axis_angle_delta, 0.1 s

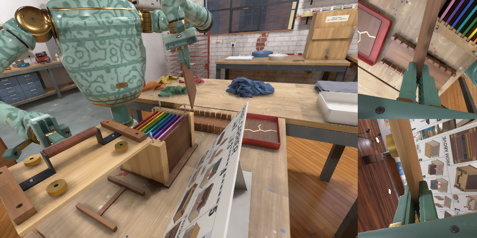R 530 -284 230, 96 29 0, 0 0 -100, 8. L 443 168 339, 11 15 -98, -71 -68 -18, 5. Base. Camera 962 -253 457, -73 51 -46, 60 80 -7

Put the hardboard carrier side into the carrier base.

right position: -0.1 0.0 0.2; rotation: 0.31 -0.95 -0.03 1.0; gripper: 0.0
left position: -0.8 -5.4 2.0; rotation: -0.98 0.02 -0.20 0.4; gripper: 0.0
base: 0.0 0.0 0.0
